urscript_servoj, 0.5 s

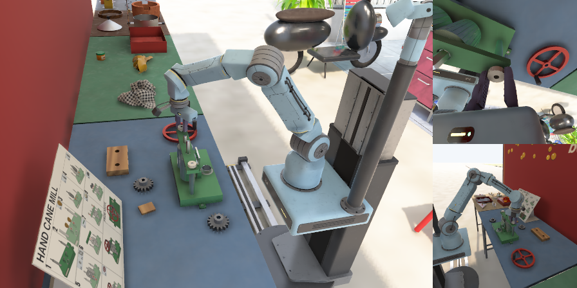R joints -17 33 -53 98 7 75 80, 526 -168 970, -1 -2 -100, 56 -83 1, 26. Torso joints 436. Base. Camera 689 934 1650, -23 -79 -57, -97 24 5
servoj([-0.2932, 0.5768, -0.9297, 1.7132, 0.1257, 1.3039, 1.4021])
rq_move(162)
set_torso([0.436])
set_base([0.000, 0.000, 0.0000])

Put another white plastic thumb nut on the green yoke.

servoj([-0.4716, 0.7510, -1.3109, 1.7697, 0.3371, 1.4792, 2.2529])
rq_move(198)
set_base([0.000, 0.000, 0.0001])
